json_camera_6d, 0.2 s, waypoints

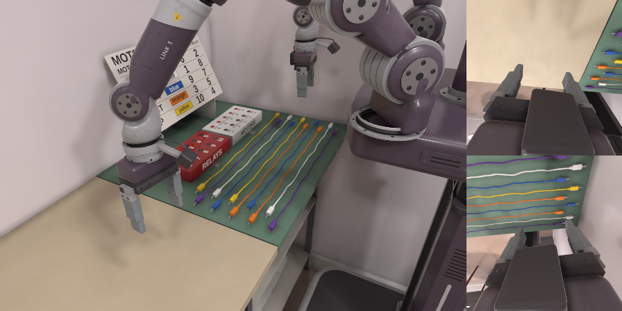R 234 -218 1067, 12 84 53, 40 -53 75, 83. L -143 106 629, 6 88 46, 61 -40 68, 83. Base. Camera 565, -4 -85 -53
{"right": {"position": [0.234, -0.218, 1.067], "rotation": [-0.908, -0.127, 0.400, 0.403, -0.528, 0.747], "gripper": 0.083}, "left": {"position": [-0.143, 0.106, 0.629], "rotation": [-0.792, -0.238, 0.562, 0.607, -0.404, 0.684], "gripper": 0.083}, "base": [0.000, 0.000, 0.000]}

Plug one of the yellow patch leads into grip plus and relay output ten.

{"right": {"position": [0.234, -0.219, 1.088], "rotation": [-0.952, 0.083, 0.294, 0.186, -0.607, 0.772], "gripper": 0.068}, "left": {"position": [-0.122, 0.093, 0.662], "rotation": [-0.637, -0.212, 0.741, 0.766, -0.277, 0.580], "gripper": 0.070}, "base": [0.001, -0.001, 0.001]}
